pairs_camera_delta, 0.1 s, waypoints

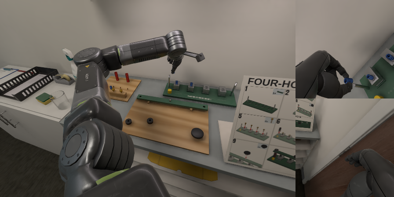R 461 282 -96, 7 75 66, 88 -36 31, 96, tips 15 -12 123, 21 106 124, 4 106 125, -13 107 122, -28 104 102. L 136 -149 683, -11 58 81, -43 70 -56, 2, tips 15 -34 124, 16 -59 125, 7 -44 67, -10 -41 60, -22 -40 54. Base. Head 62 39. Camera 493, -7 -75 -66

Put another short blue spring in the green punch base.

R: position x=+0 y=+0 z=+0 | L: position x=+99 y=+13 z=-24 rotation rx=+1.2 ry=+2.2 rz=+1.2 grip=-2 thumb thumb_x=+0 thumb_y=-6 thumb_z=-2 index index_x=+1 index_y=+6 index_z=-2 middle middle_x=+0 middle_y=+0 middle_z=+1 ring ring_x=+0 ring_y=+0 ring_z=+0 little little_x=+1 little_y=+0 little_z=+0 | base forward=+0 left=-1 turn_left=+0.0 | head pan=-0.2 tilt=+0.0
